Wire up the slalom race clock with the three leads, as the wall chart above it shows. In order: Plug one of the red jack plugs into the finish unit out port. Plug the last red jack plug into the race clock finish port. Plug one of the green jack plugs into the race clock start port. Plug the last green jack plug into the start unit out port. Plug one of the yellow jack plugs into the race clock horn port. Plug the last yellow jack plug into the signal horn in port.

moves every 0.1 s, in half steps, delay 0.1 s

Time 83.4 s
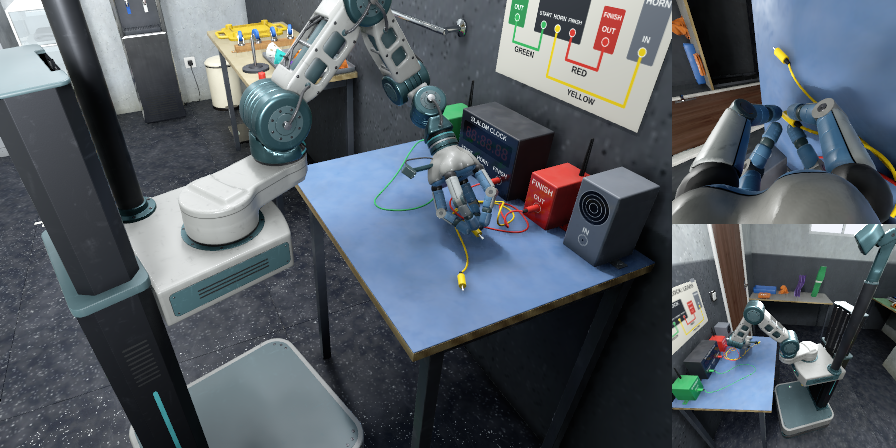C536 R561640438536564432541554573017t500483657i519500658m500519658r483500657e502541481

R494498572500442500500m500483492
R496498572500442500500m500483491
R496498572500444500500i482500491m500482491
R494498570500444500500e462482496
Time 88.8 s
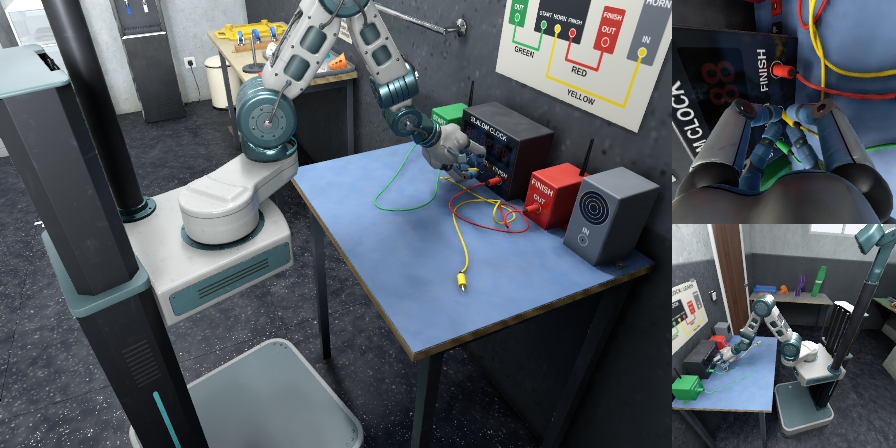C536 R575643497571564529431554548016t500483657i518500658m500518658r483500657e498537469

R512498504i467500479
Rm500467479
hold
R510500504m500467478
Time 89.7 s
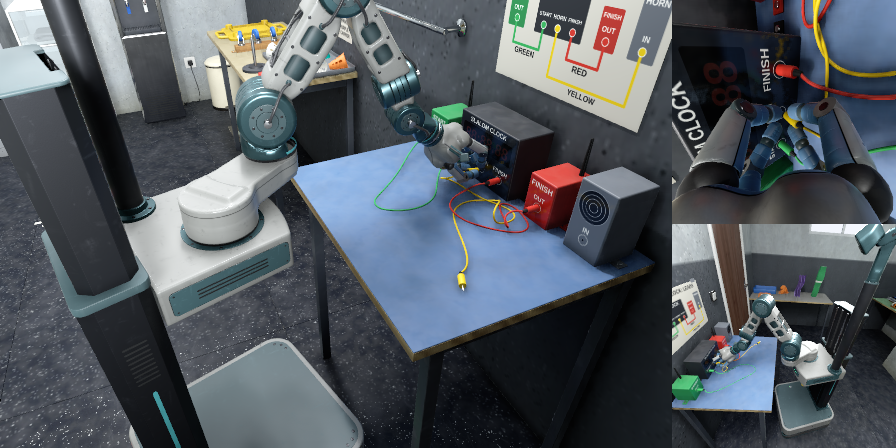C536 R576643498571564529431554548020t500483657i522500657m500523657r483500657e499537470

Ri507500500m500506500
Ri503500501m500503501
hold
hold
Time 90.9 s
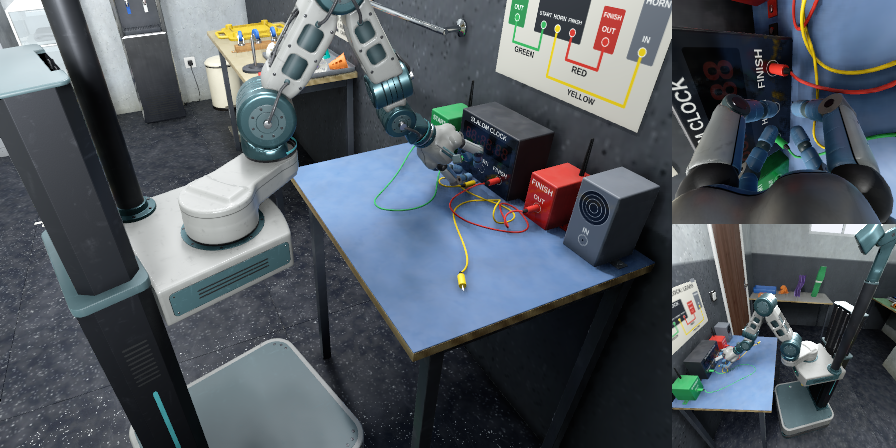C536 R569641495571564529431554549033t500474657i527500658m500527658r474500657e494534468

R440470474e436474482
R450474478e438480486
R462482486e448488494
R482492492
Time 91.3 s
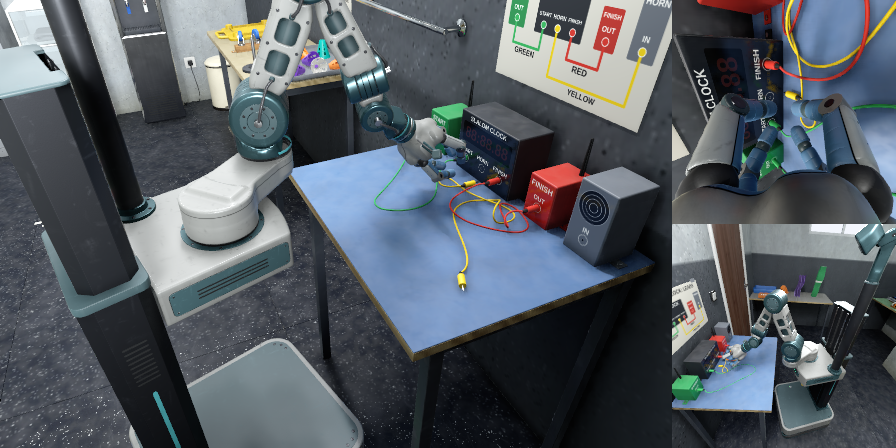C536 R559636491571564529432554549034t500474657i527500658m500526658r473500657e484530465

hold
hold
hold
R508504510500498500500
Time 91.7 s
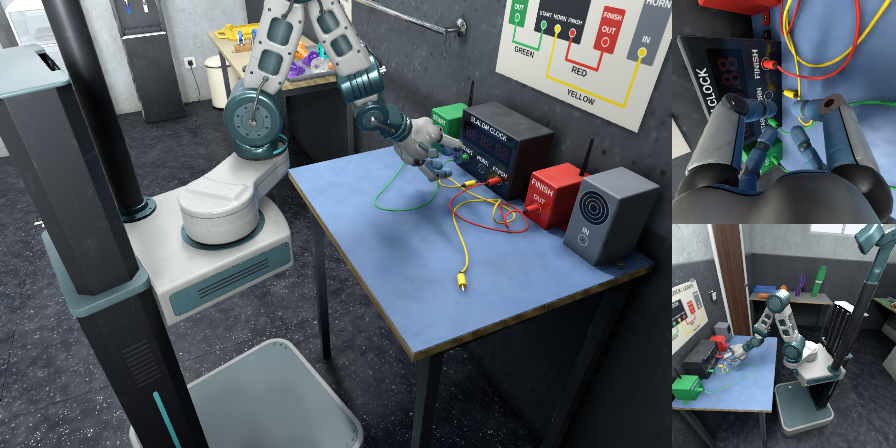C536 R557636490571564529431554548034t500474657i527500658m500526658r473500657e481529465

R518510522500494500500e512516510
R528516532500492500500e520524514
R532518538500490500500e528526514
R530516534500490500500
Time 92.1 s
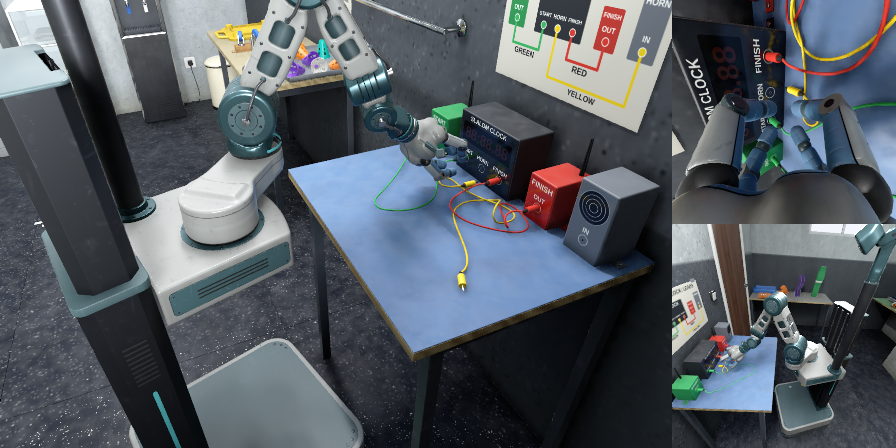C536 R562638495570564532429554545034t500474657i527500658m500526658r473500657e484532466

R522512524500492500500
R508504512
R502502504
hold
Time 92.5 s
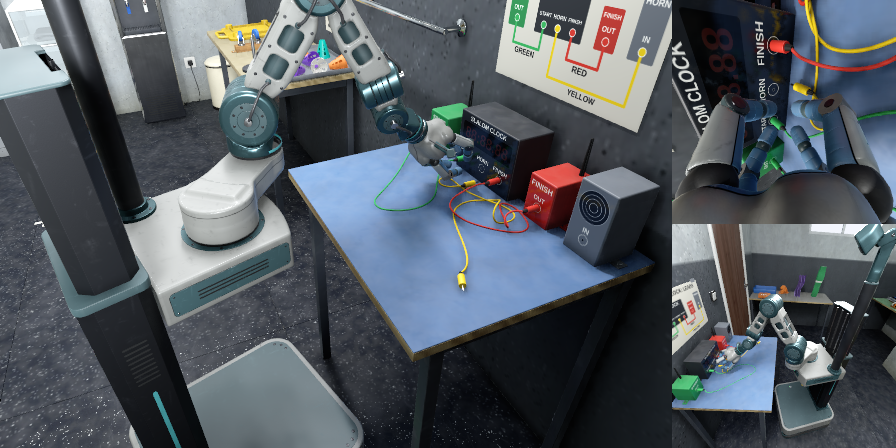C536 R566640500568564535427554542034t500474657i527500658m500526658r473500657e489535468

hold
R516508494500504500500
R532518488500510500500
R542526484500512500500
R538528486500512500500
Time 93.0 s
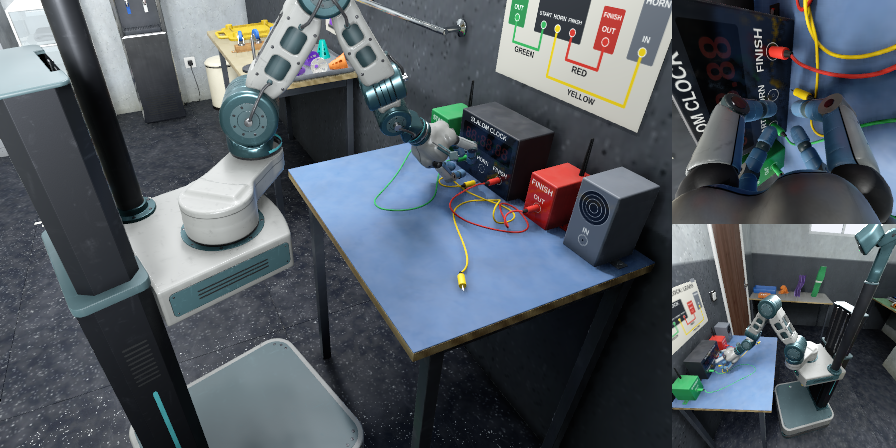C536 R570643498570564532429554545034t500474657i527500658m500526658r473500657e493538469

R524528490
R508526496
R500520498
R500516500
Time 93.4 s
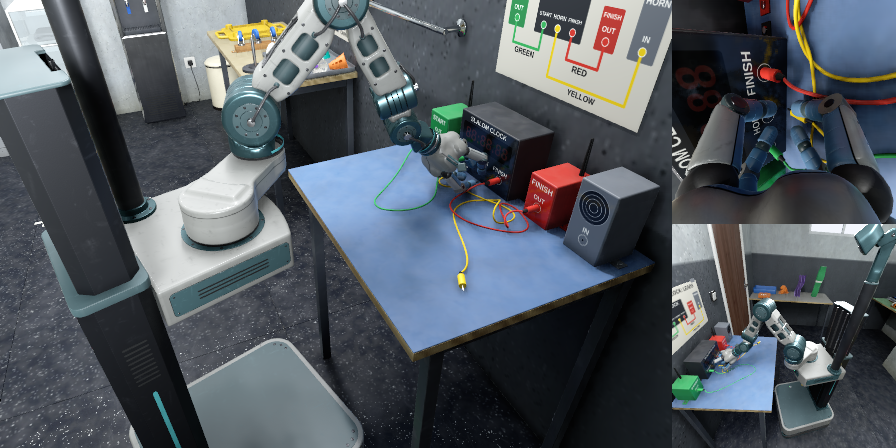C536 R574649496571564529431554548034t500474657i527500658m500526658r473500657e498542469

hold
hold
hold
R500504500t500505500i495500500m500495500r504500500
R500506500
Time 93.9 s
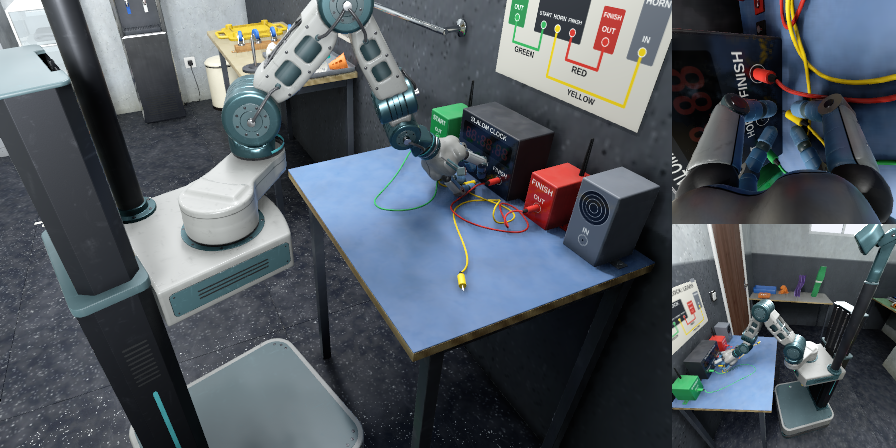C536 R575650496571564529431554548031t500474657i525500657m500525657r474500657e499543470

R500506500t500505500i495500500m500495500r504500500
R500506500t500505500i495500500m500496500r504500500
R500506500t500505500i501500500m500501500r504500500
R500506500t500505500r504500500
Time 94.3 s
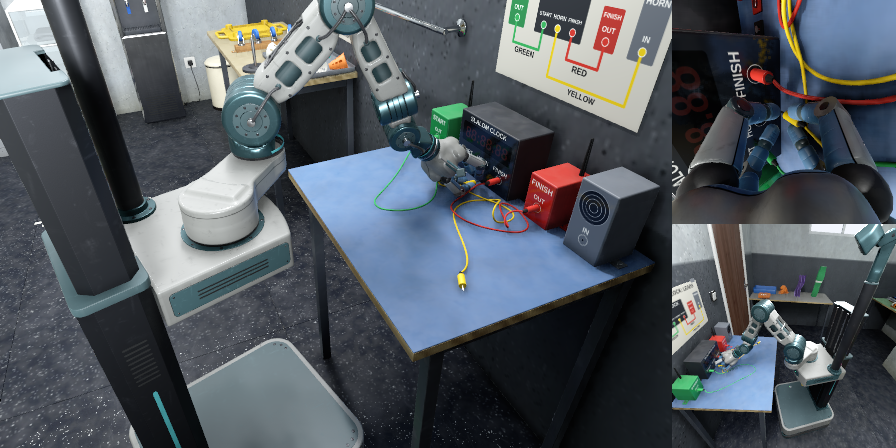C536 R574651496571564529431554548021t500480657i520500658m500520657r478500657e500544470

R500508500t500505500r504500500
Rt500505500r504500500
Rt500505500r505500500
Rt500505500r505500500
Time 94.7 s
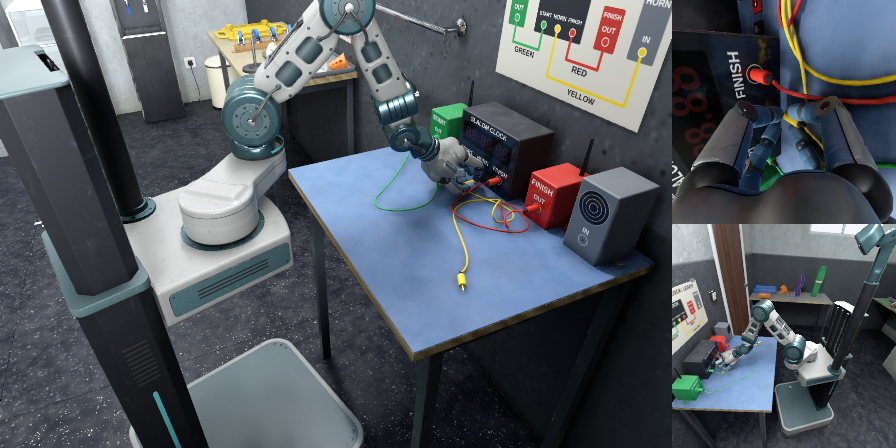C536 R575651496571564529431554548015t500487658i520500657m500520656r483500657e500544470

Rt500505500r505500500
Rt500505500r505500500
Rt500506500r505500500
Rt500492499i496500501m500496501r497500499
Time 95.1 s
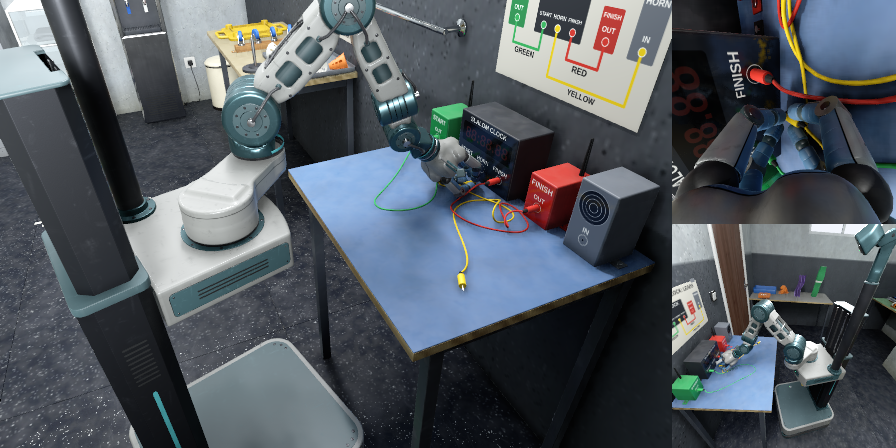C536 R575651496571564529431554548010t500492659i520500657m500520656r487500658e500544470

Rt500491499i495500501m500495501
R500508500i495500501m500494501r497500499
Rt500497500i495500500
Ri494500499m500494499
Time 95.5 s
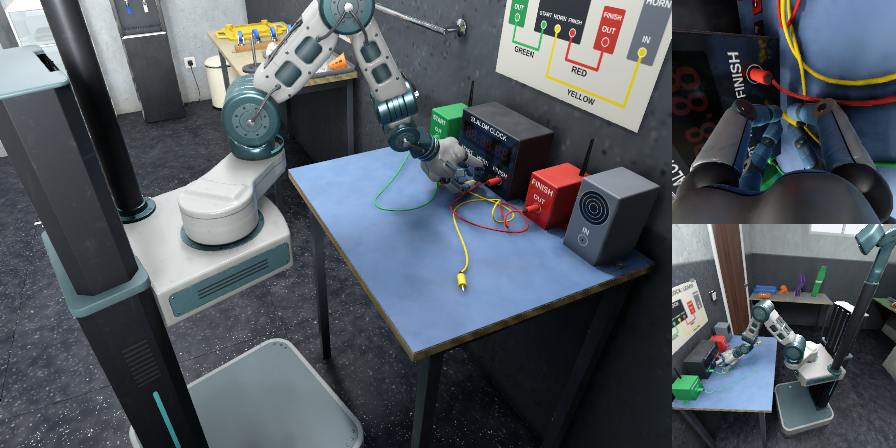C536 R574651496571564529431554548017t500483658i519500659m500519659r484500657e500544470

hold
Ri494500498m500494498
Ri493500498m500493498
R502508502
R502500502i492500497m500492497
R502488500
R500470500i491500496m500491496
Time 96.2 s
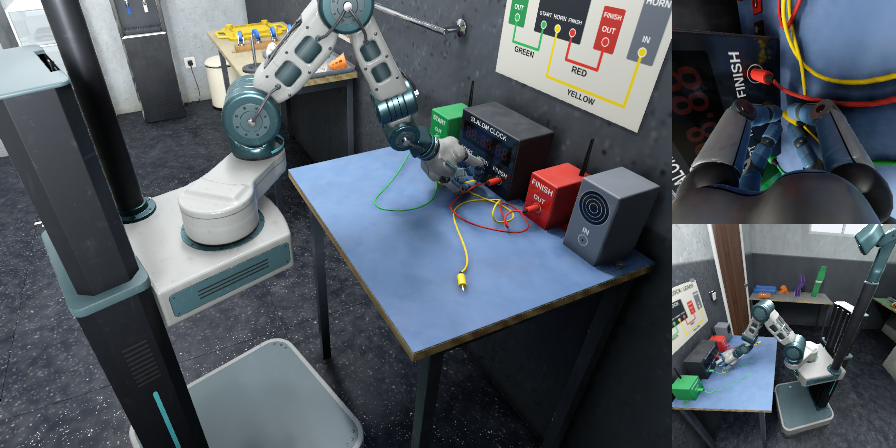C536 R574650496571564529431554548017t500483658i519500660m500519660r484500657e499543469

R496458498i491500495m500491495
R496458498i490500495m500490495
R498466498i490500495
R498482500i490500494m500490494
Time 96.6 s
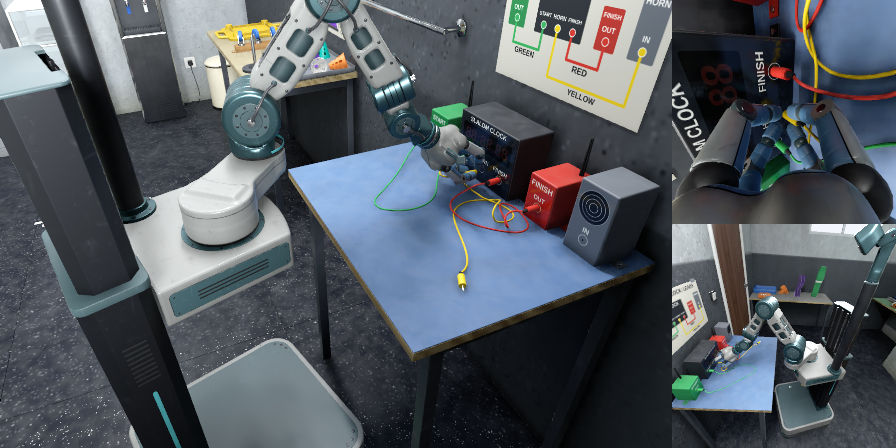C536 R574642496571564529431554548017t500483658i519500659m500519659r484500657e493537469

Ri489500494m500489494
hold
Ri488500494m500488494
hold
R498494498
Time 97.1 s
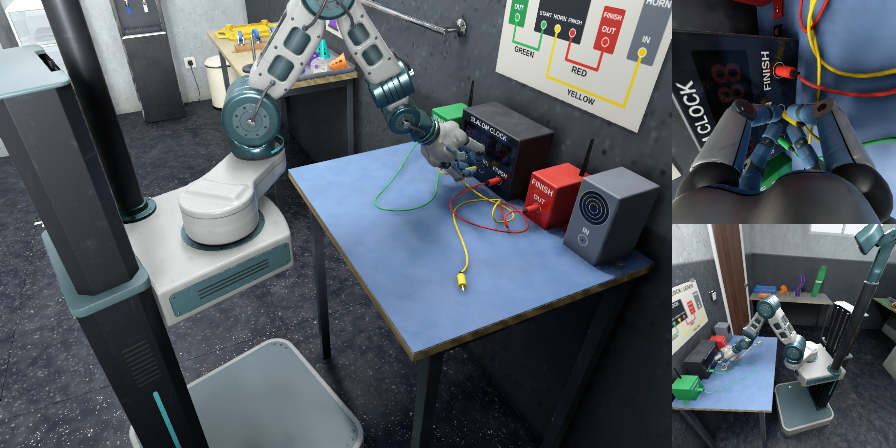C536 R573641496571564529431554548016t500483658i519500658m500519658r484500657e492537469

R492482496i487500494m500487494
R476478494
R454488492m500486493
R448502494500502500500i486500493
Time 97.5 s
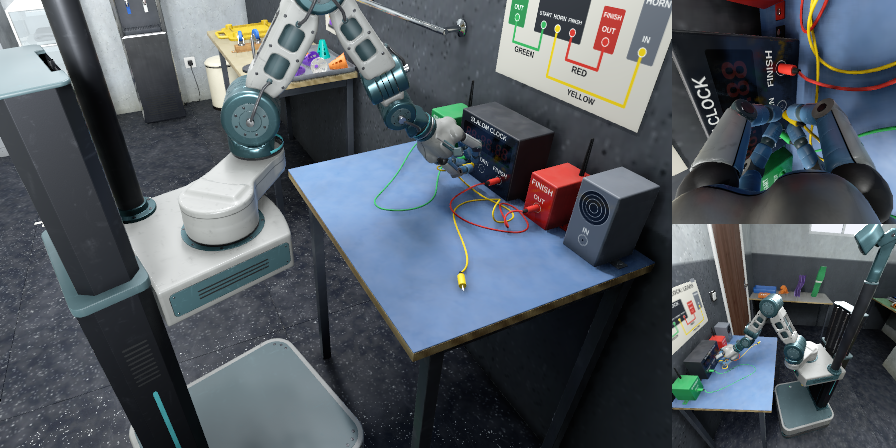C536 R568638495571564529431554548016t500483658i519500658m500519658r484500657e487534468

R464516500
R488524506m500485493
R510524508i485500493
R516516508
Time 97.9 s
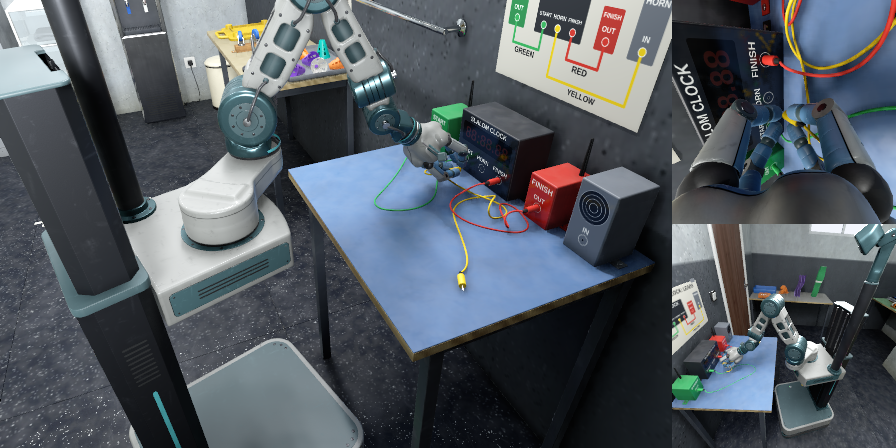C536 R564641495571564528432554549016t500483658i519500658m500519658r484500657e486534469

R510506504m500484492
Ri484500492
hold
Rm500483492
R506500500i483500492
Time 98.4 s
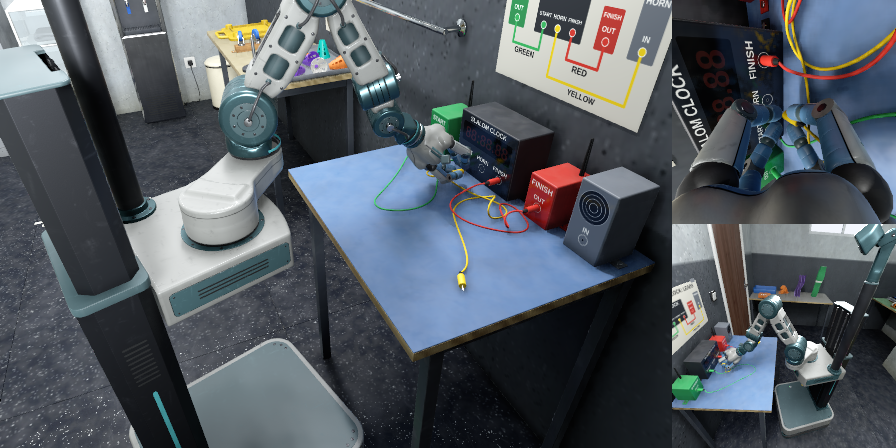C536 R566643496571564528432554549016t500483658i518500658m500519658r484500657e489536470

R516500502
R524502504m500482491
R526502504
R526500504i482500491
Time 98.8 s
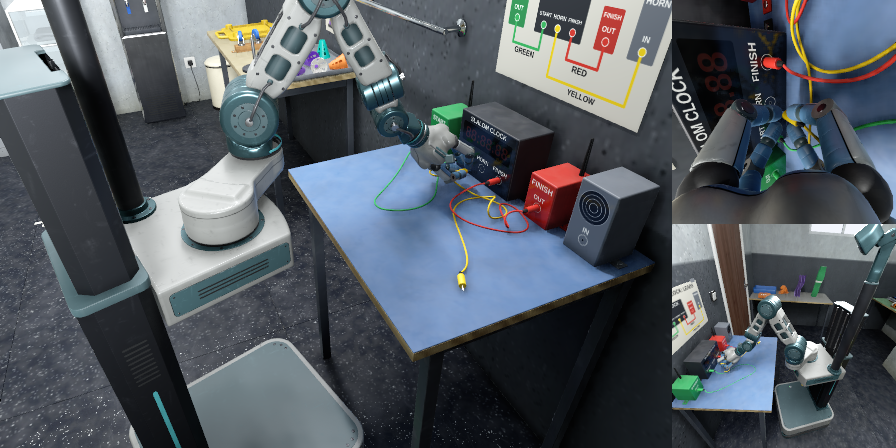C536 R569643496571564528432554549016t500483658i518500658m500518658r484500657e491537470

R526498502m500481491
R522500502m500481490
R516500504i481500491
R512500504m500481490
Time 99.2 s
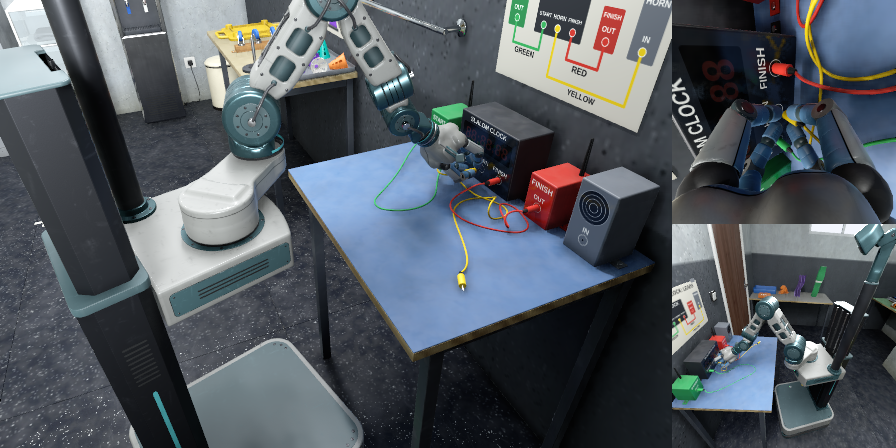C536 R574643497571564528431554549016t500483658i518500658m500518658r484500657e494538470

R512500504i481500490m500480490
R510500504i481500490m500480489
R512500504i480500490
R512498504i480500489
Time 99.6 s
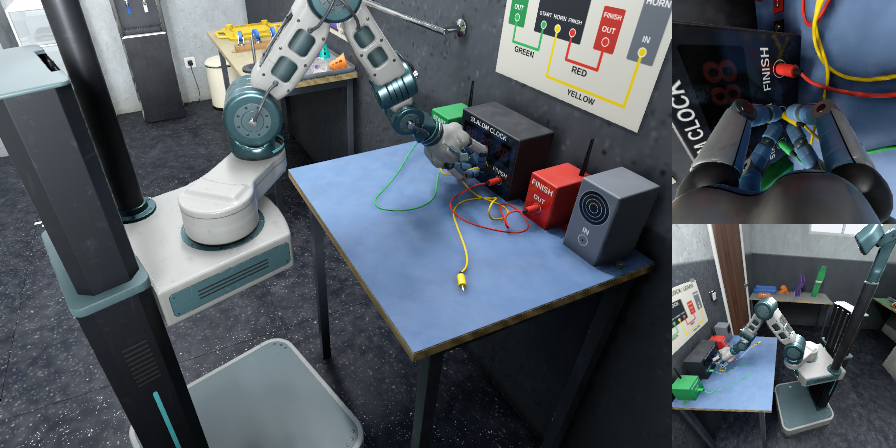C536 R576643498571565528431554549016t500483658i518500658m500518658r484500657e494539471

Rm500479489
R506500500
R506500500
Rm500478488
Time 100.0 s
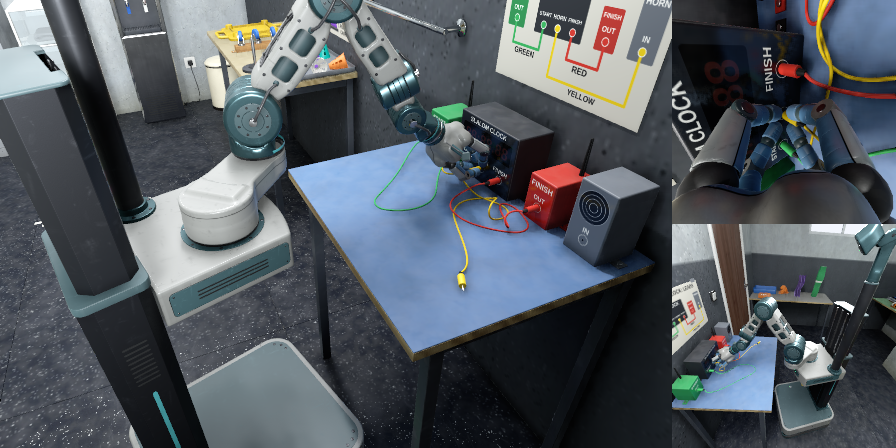C536 R577643498571565528431554549016t500483658i518500658m500518658r484500657e495539471

Ri479500489
Ri479500488
Ri506500500m500506500
hold
hold
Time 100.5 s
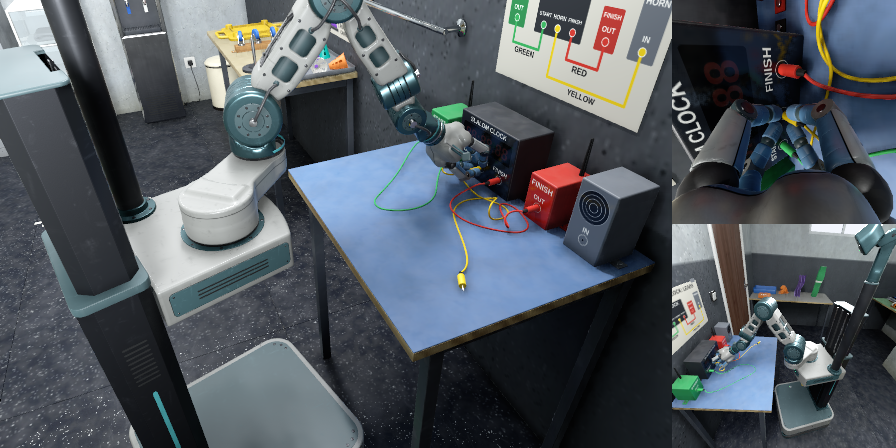C536 R577643498571565528431554549016t500484657i518500658m500519658r484500657e495539471

R504500502i506500499m500506499
Ri503500500m500506499
Ri501500500m500503500r498500501
hold
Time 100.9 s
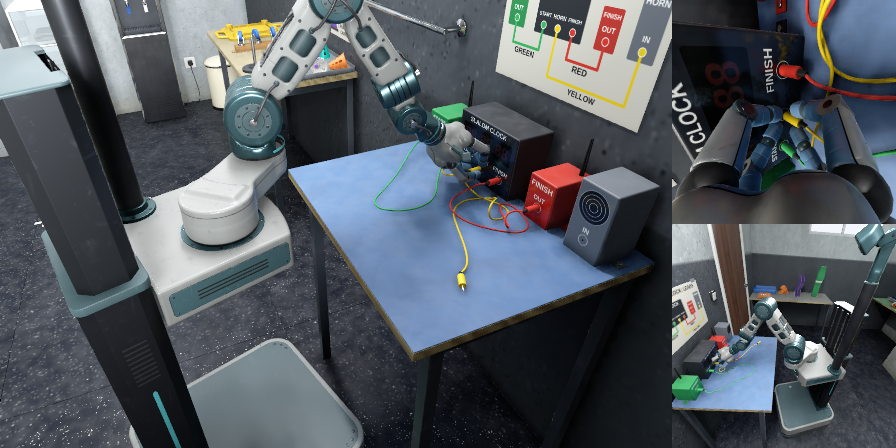C536 R577643498571565528431554549023t500485657i525500657m500526657r485500657e495539471

hold
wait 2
R496500500498498504500
R490502498496498510500
R484502494494500516500m500497500
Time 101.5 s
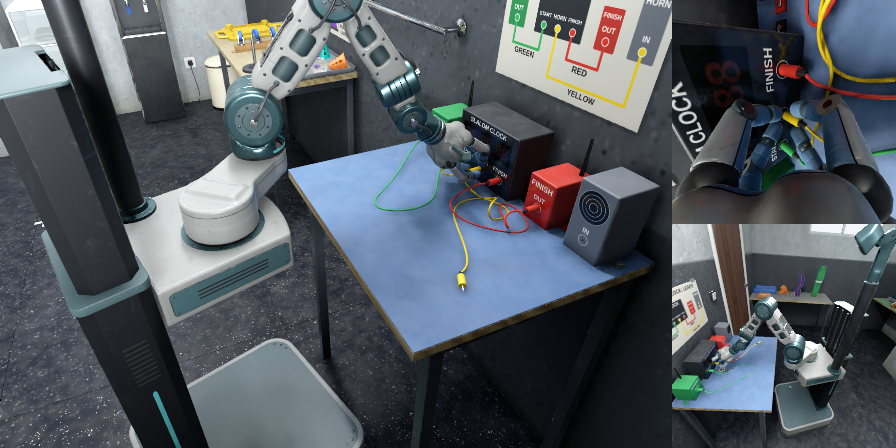C536 R577643498570566528430553548024t500484657i525500658m500527658r484500657e495539471

R482502492492500518500m500498500
R480502492492500518500i501500500m500499500
R480502492492500516500
R482502494494500516500
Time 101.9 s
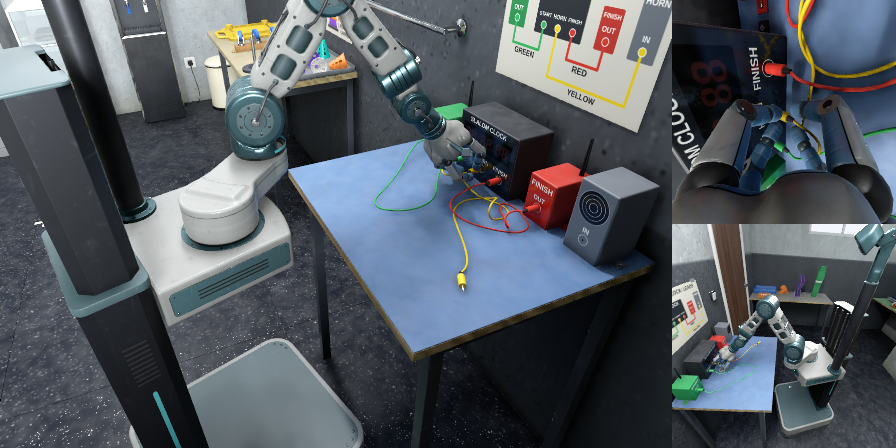C536 R572644496561576524424546545023t500484657i525500658m500526658r483500658e492536471

R484504494494500516500
R490504494494500514500
R494506496496500512500i501500500
R498508498496500510500
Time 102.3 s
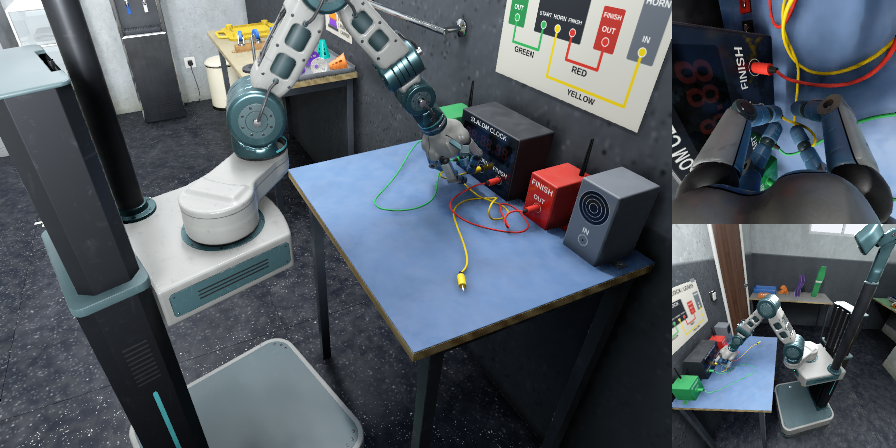C536 R569645495552583521419540543023t500484657i526500658m500526658r483500658e490535471

R500510500496500508500
R500510502496500506500
R504506502498500506500
R508502502
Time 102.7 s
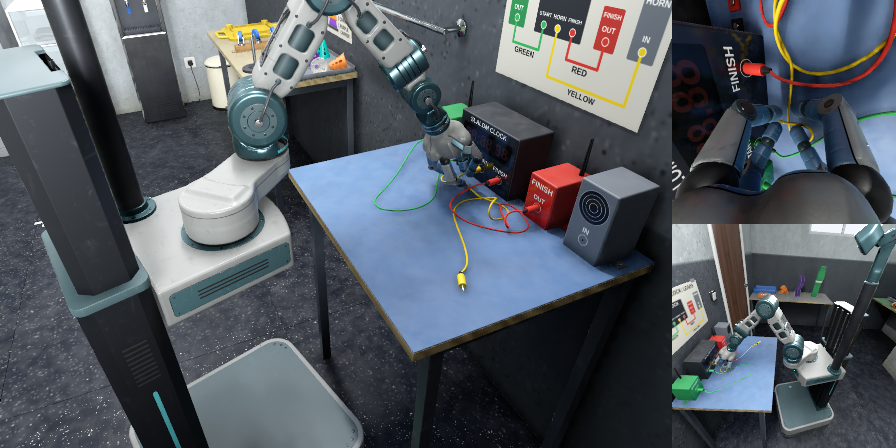C536 R569647495547586519417536543023t500484657i526500658m500526658r483500658e493536472

R510498502
R514496504
R518496506
R522496508r498500501
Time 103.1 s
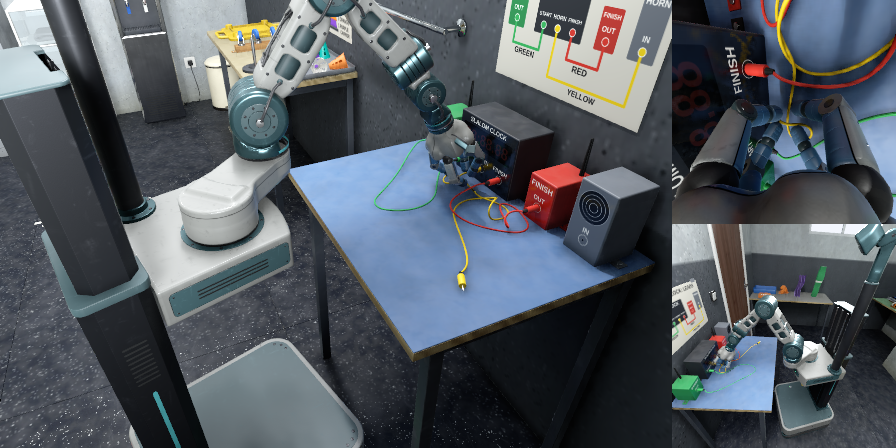C536 R570647496546587519416535543023t500484657i526500658m500526658r484500657e494537472

R526496510
R526496508t500498501r496500502
Rt500499501r498500501
hold
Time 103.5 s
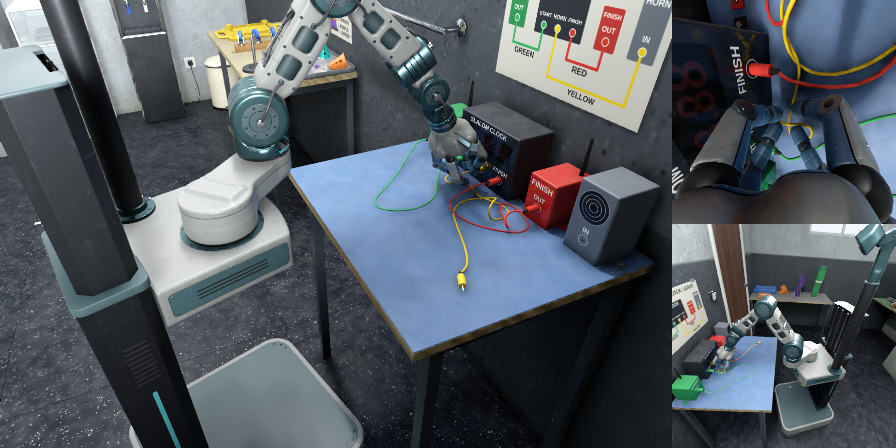C536 R572646496545587519416534542023t500485657i526500658m500526658r485500657e495537472

hold
R510498502
R502498498
R494494494500502498500
R486490492
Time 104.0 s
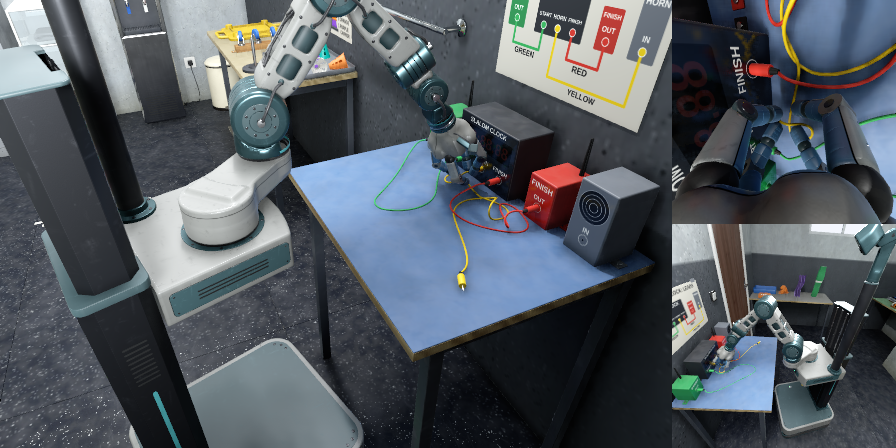C536 R571646496546587519417535542023t500484658i526500658m500526658r483500658e494537472

R476474490
R472460490
R474456490
R478464492
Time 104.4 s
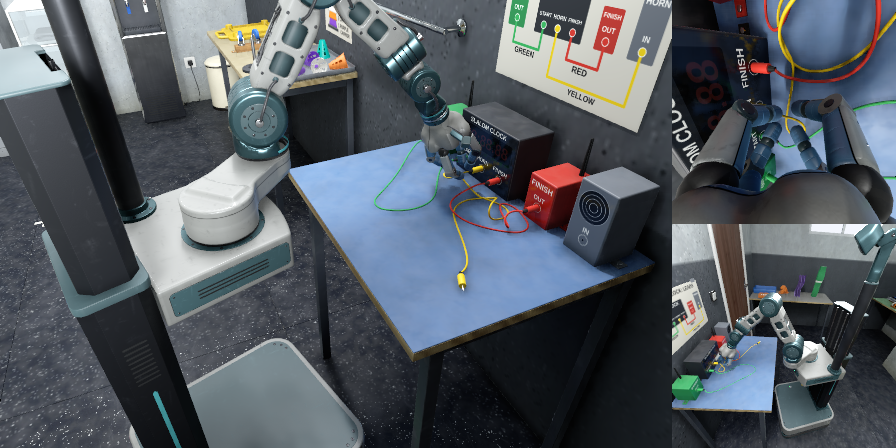C536 R567640494547586519417536543023t500484658i526500658m500526658r483500658e488533470

R488480496
hold
hold
hold
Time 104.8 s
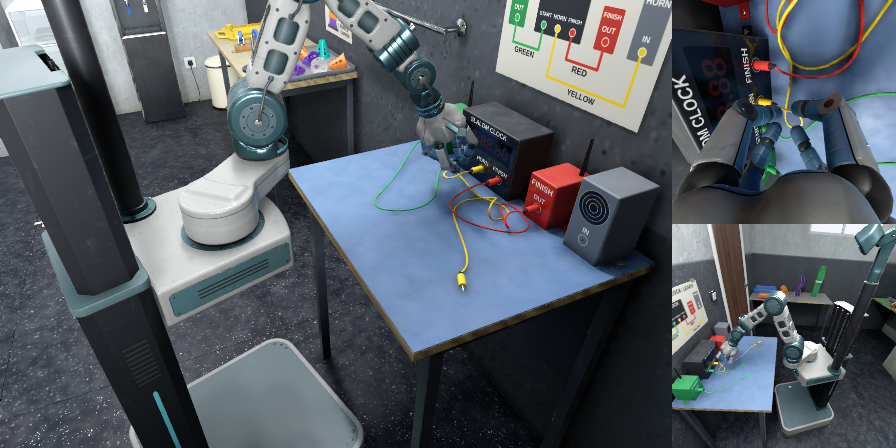C536 R564636493547587519417535543023t500484658i526500658m500526658r483500658e483530469

hold
R498500486498510498500t500490500r491500500
R498502472498522496500
R496502456496534494500
R496504442494546492500e478506520
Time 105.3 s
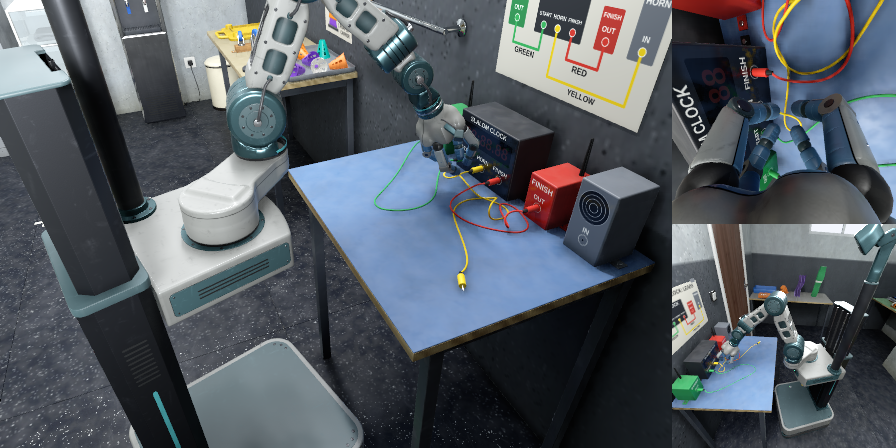C536 R564636490549586514421537549030t500477658i526500658m500526658r477500658e481530470

R496504434492554492500
R494504430492558492500
R498504426492560490500
R498504428492560490500
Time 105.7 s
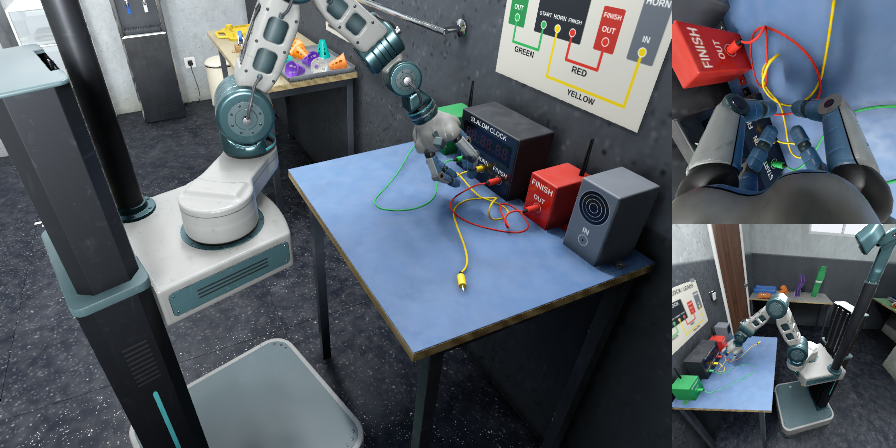C536 R563637476554583491446543572033t500474658i526500658m500526658r474500658e478531474

R496504430490560490500
R498506428490560490500
R498506428492560490500
R498506428492560492500
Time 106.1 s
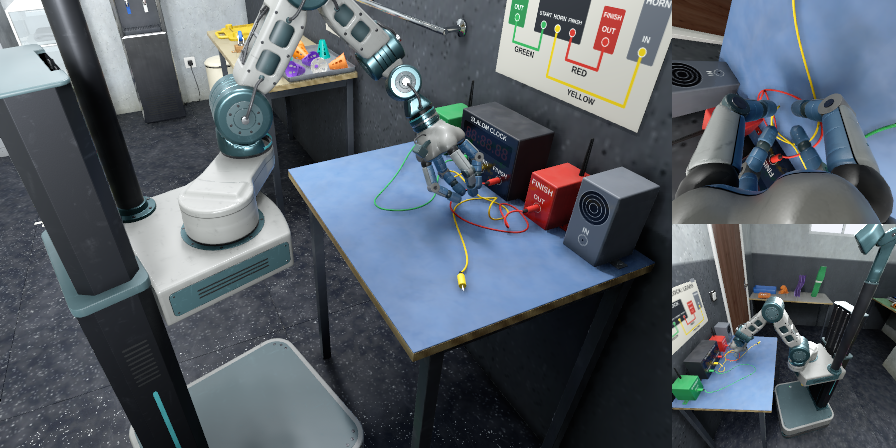C536 R562638460550578463485550585033t500474658i526500658m500526658r474500658e482535478

R498506426490560492500
R498506426490558490500
R498504428492558490500
R500504428492558492500
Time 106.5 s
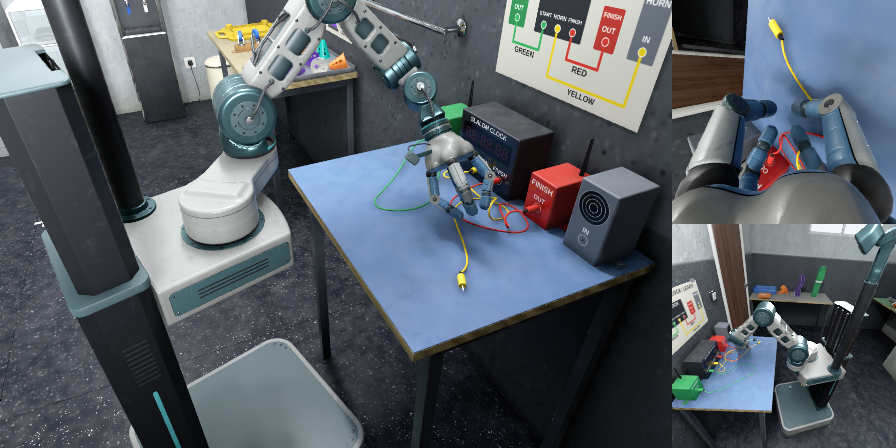C536 R561639441531572438530555578033t500474658i526500658m500526658r474500658e495544481

R502506426492558492500
R500506426492558490500
R500504428492556490500e564552478
R500506434494550492500
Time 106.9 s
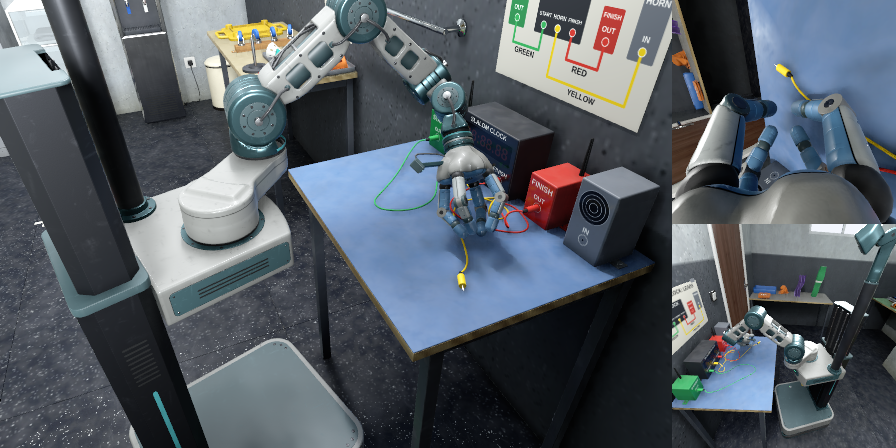C536 R560640427509567427559556558033t500474658i526500658m500526658r474500658e506551478

R500504450494538494500
R500502466496526496500
R500502484498514498500
R500500494
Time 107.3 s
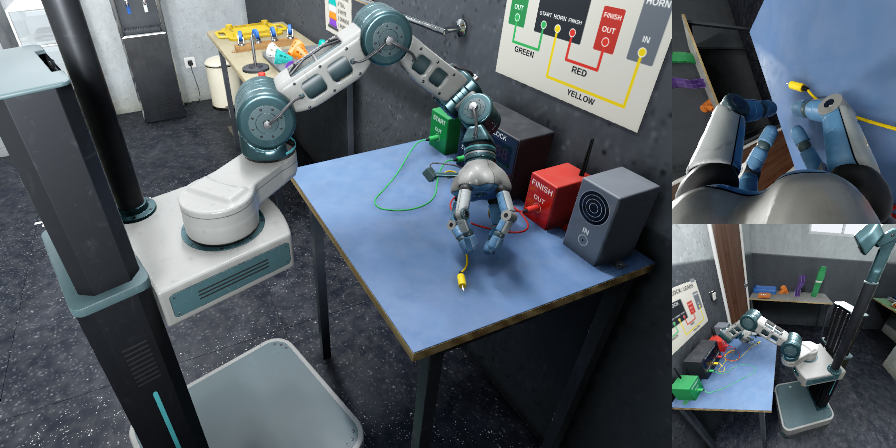C536 R559640416489565425577554535033t500474658i526500658m500526658r474500658e518560473

hold
hold
R484510488500498500500
R470520476500496500500
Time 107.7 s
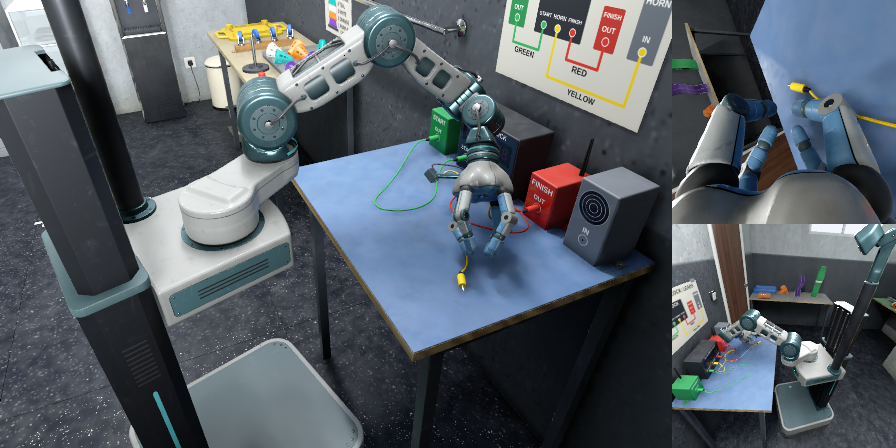C536 R559641415488564424577554534033t500474658i526500658m500526658r474500658e518560473

R462524468500494500500
R462524470
R474526480500498500500
R488526492500498500500
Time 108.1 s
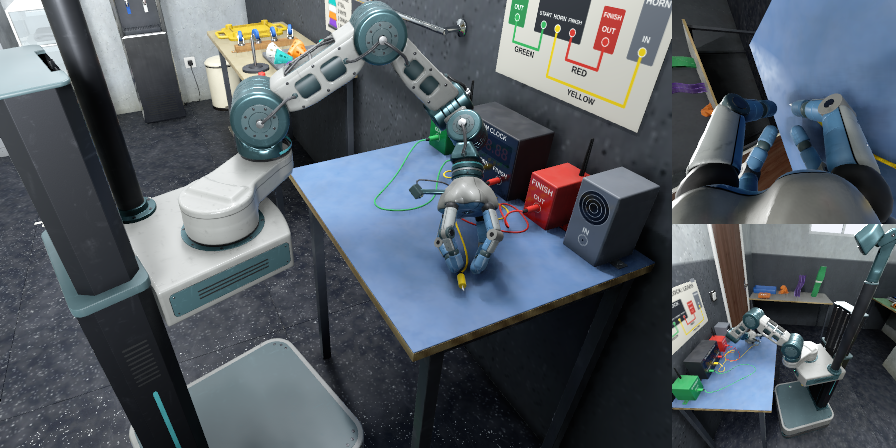C536 R551646409490564424576554536033t500474658i526500658m500526658r474500658e514558470

R498522498
R500516500
R500510500
R500504500
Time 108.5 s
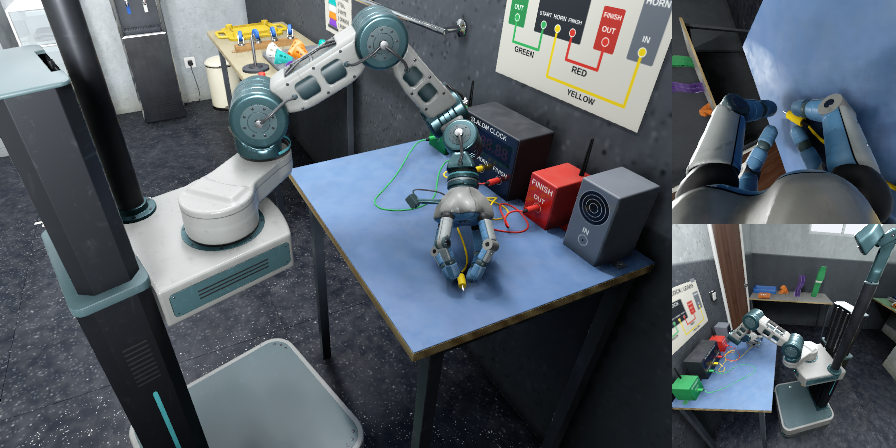C536 R551650409491564424576554537033t500474658i526500658m500526658r474500658e515559470

Rm500501500
Ri501500500
Rt500506500i495500500m500495500r507500500
R500504500r507500499
R500504500t500506499m500495500
R500504500t500506499i495500500m500495500r506500499
